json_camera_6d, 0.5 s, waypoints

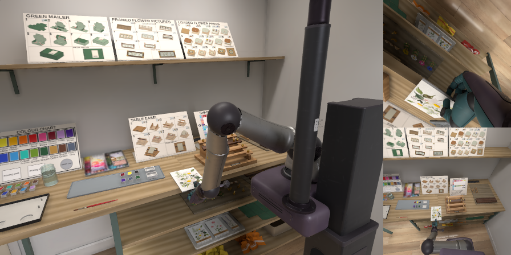R 12 299 1063, -38 -24 89, 4 96 28, 0, tips 18 36 106, 19 53 107, 6 43 70, -10 40 62, -21 39 55. Base. Camera 580, -4 -96 -27
{"arm": {"position": [0.012, 0.299, 1.063], "rotation": [0.924, -0.146, 0.354, 0.043, 0.959, 0.281], "gripper": 0.000, "thumb": [0.018, 0.036, 0.106], "index": [0.019, 0.053, 0.107], "middle": [0.006, 0.043, 0.070], "ring": [-0.010, 0.040, 0.062], "little": [-0.021, 0.039, 0.055]}, "base": [0.000, 0.000, 0.000]}

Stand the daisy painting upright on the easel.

{"arm": {"position": [0.011, 0.279, 1.057], "rotation": [0.924, -0.145, 0.354, 0.018, 0.940, 0.340], "gripper": 0.000, "thumb": [0.020, 0.050, 0.097], "index": [0.022, 0.040, 0.099], "middle": [0.006, 0.044, 0.065], "ring": [-0.010, 0.041, 0.057], "little": [-0.021, 0.040, 0.053]}, "base": [0.000, 0.000, 0.000]}
